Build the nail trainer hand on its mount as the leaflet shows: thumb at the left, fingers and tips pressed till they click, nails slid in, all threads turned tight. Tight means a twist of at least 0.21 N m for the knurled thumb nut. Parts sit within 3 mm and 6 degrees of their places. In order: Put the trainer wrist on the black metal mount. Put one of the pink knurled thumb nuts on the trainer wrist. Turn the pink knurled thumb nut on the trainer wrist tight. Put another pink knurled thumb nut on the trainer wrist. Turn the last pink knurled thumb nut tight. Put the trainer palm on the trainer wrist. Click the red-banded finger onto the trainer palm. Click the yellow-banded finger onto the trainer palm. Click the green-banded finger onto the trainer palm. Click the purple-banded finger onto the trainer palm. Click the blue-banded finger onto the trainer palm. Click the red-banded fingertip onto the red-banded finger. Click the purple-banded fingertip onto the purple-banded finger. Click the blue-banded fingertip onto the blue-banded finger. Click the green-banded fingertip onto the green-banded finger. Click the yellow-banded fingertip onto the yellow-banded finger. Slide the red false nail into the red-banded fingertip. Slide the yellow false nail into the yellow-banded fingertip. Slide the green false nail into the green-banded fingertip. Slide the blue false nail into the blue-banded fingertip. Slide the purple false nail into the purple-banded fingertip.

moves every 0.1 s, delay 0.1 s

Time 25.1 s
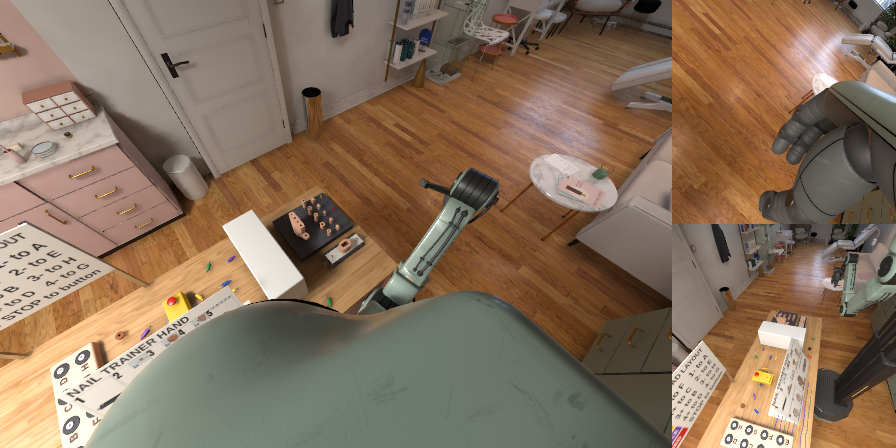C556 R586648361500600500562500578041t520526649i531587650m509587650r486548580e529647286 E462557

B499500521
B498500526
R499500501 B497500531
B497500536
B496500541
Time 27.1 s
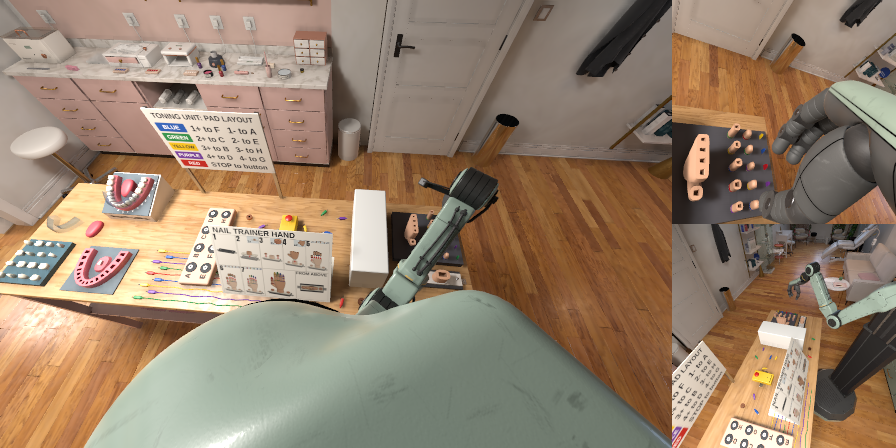C556 R586648362500600500562500578041t520526649i531587650m509587650r486548580e529647286 E462557

B495500562
B495500559
B495500556
B495500552
B496500548
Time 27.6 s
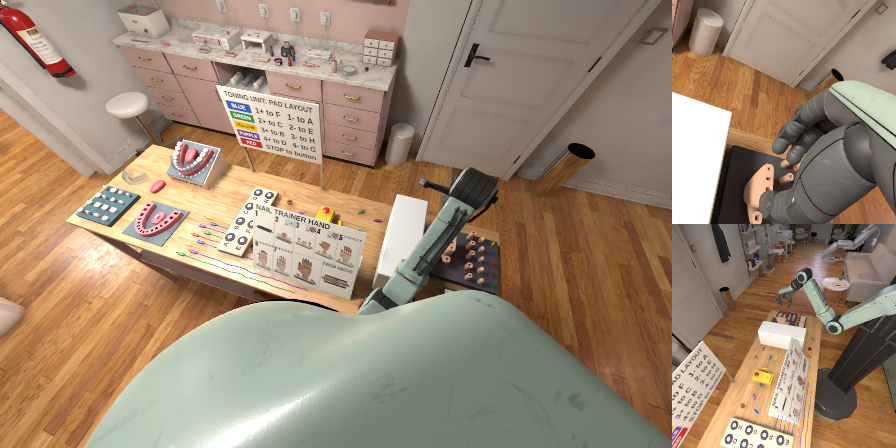C556 R586648362500600500562500578041t520526649i531587650m509587650r486548580e529647286 E462557

B496500543
B496500538
B497500533
R501500499 B498500528
B498500523
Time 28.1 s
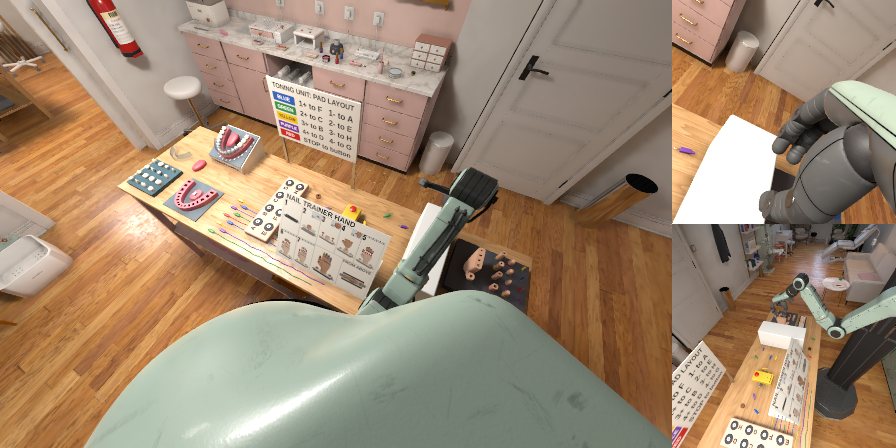C556 R586648362500600500562500578041t520526649i531587650m509587650r486548580e529647286 E462557

B498500517
R501500500 B499500511
B500500505
R500500500 B502500502
B507500503
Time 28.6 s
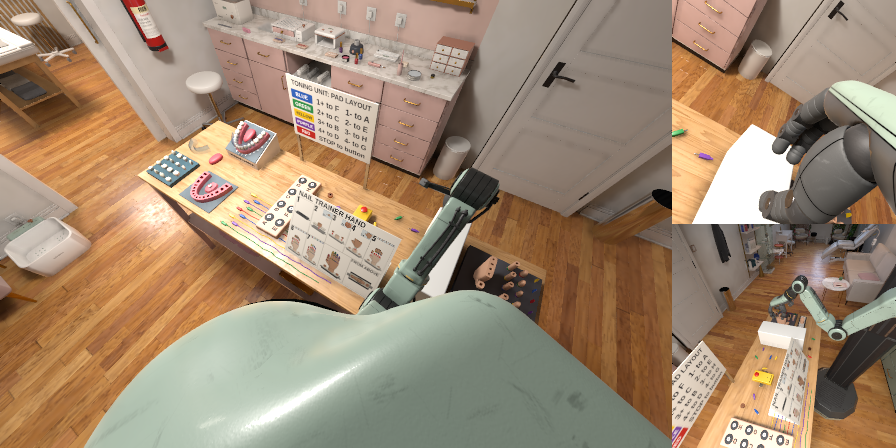C556 R586648361500600500562500578041t520526649i531587650m509587650r486548580e529647286 E462557

B514500506
B521500509
B528500512
B534500516
B540501519
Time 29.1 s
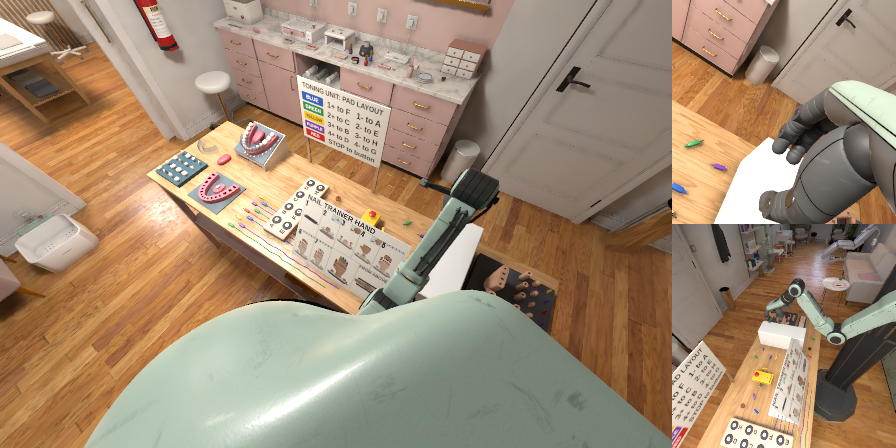C556 R586648362500600500562500578041t520526649i531587650m509587650r486548580e529647286 E462557

B545501522
B549501523
R498500501 B553501525
B557501527
B560501529
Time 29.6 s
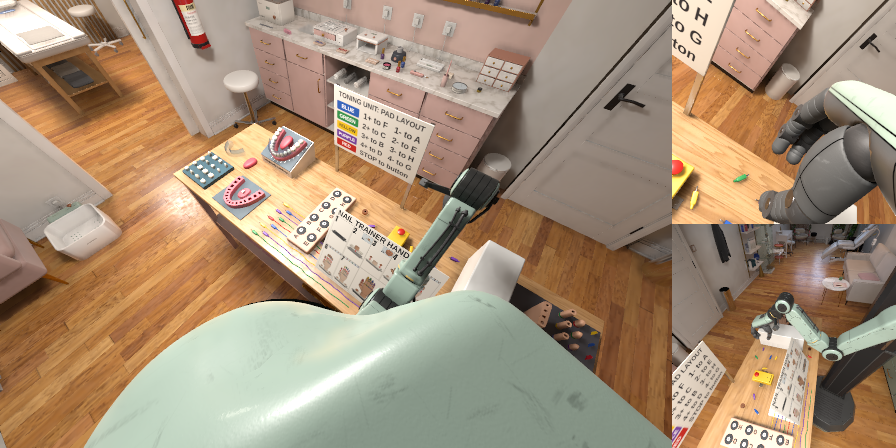C556 R586648361500600500562500578041t520526649i531587650m509587650r486548580e529647286 E462557

B561502531
B563502532
B564502530
B563502530
B561502530
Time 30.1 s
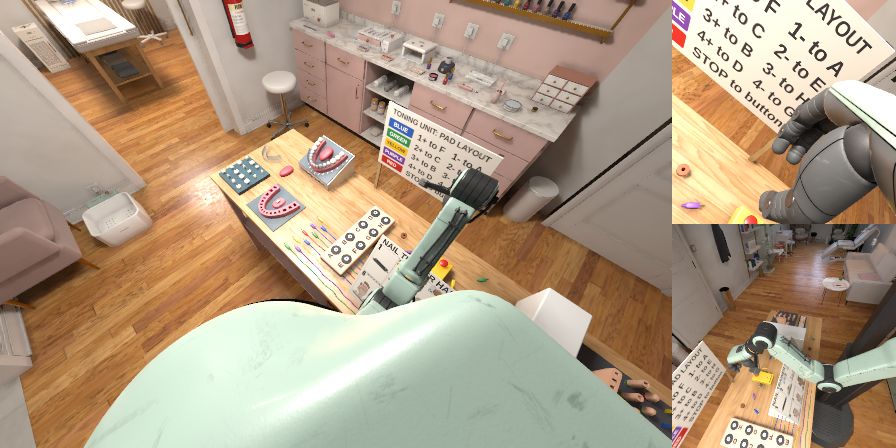C556 R586648361500600500562500578041t520526649i531587650m509587650r486548580e529647286 E462557

B559502529
B557502527
R500499499 B554501525
B551501524
B546501523
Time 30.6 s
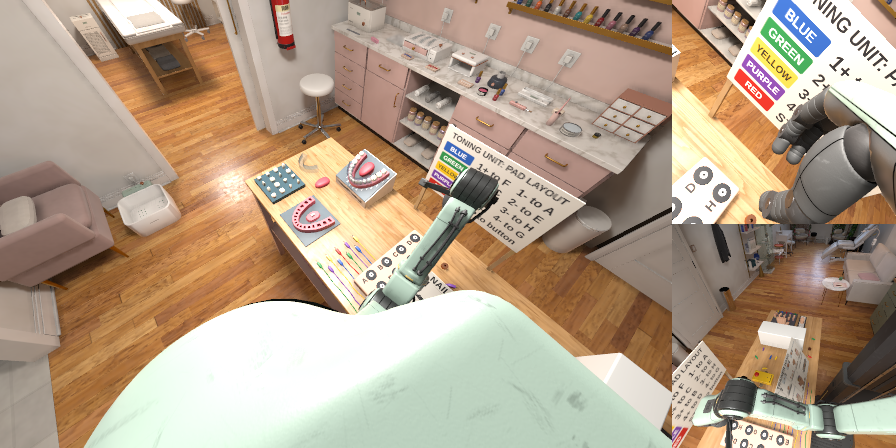C556 R586648361500600500562500578041t520526649i531587650m509587650r486548580e529647285 E462557

B540501520
B534501517
R502499497 B529501514
B523500510
B516500506
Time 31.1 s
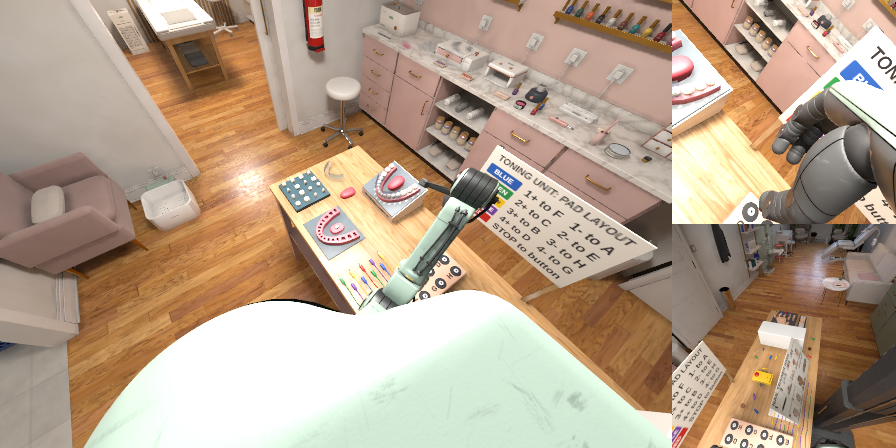C556 R586648361500600500562500578041t520526649i531587650m509587650r486548580e529647285 E462557

B508500505
hold
hold
hold
hold
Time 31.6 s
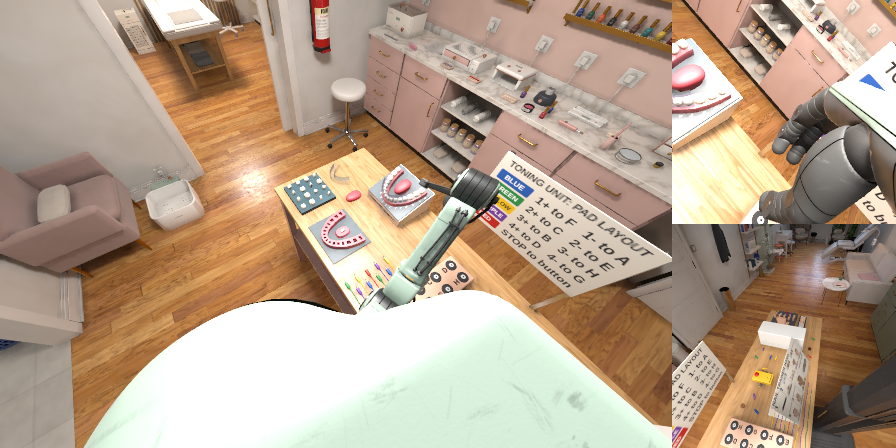C556 R586648361500600500562500578041t520526649i531587650m509587650r486548580e529647286 E462557

hold
B500500500 E495498
E475491
E444480
E411469
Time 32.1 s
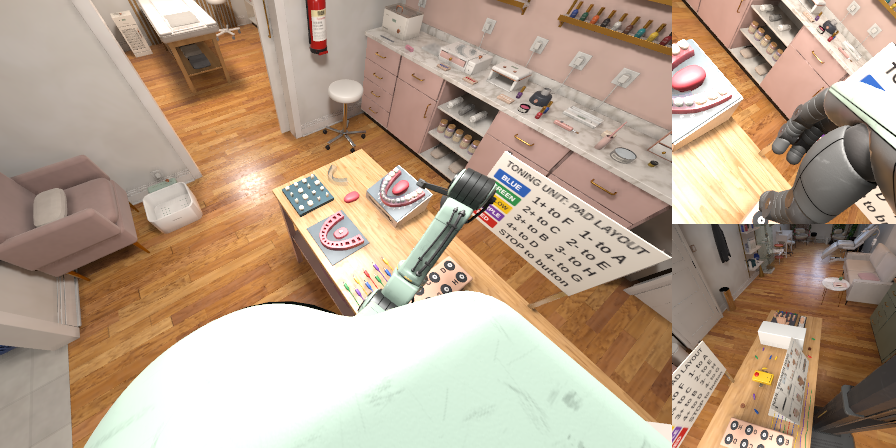C555 R582648364500600500560500580041t520526649i531587650m509587650r486548580e528647286 E460556

E386460
E375456
E380458
E401465
E434477
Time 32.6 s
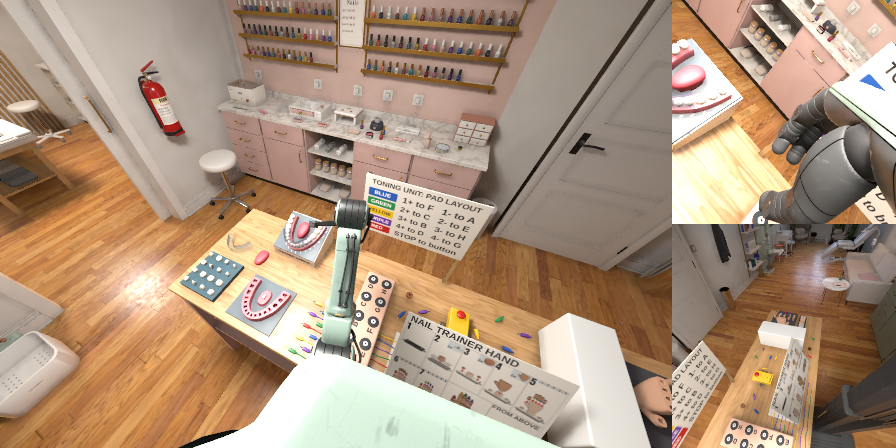C544 R499652384500600500506500600041t520526649i531587650m509587650r486548580e495651289 E427545

hold
hold
hold
hold
hold
